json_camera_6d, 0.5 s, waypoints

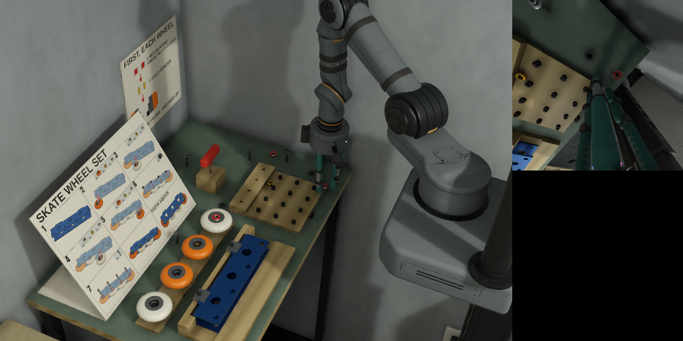R 184 34 1909, -1 76 66, 60 -52 61, 33. Base. Camera 1304, 1 -75 -66
{"arm": {"position": [0.184, 0.034, 1.909], "rotation": [-0.796, -0.405, 0.449, 0.605, -0.515, 0.607], "gripper": 0.033}, "base": [0.000, 0.000, 0.000]}

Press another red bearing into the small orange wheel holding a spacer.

{"arm": {"position": [0.184, 0.034, 1.908], "rotation": [-0.796, -0.406, 0.449, 0.605, -0.515, 0.607], "gripper": 0.000}, "base": [0.000, 0.000, 0.000]}
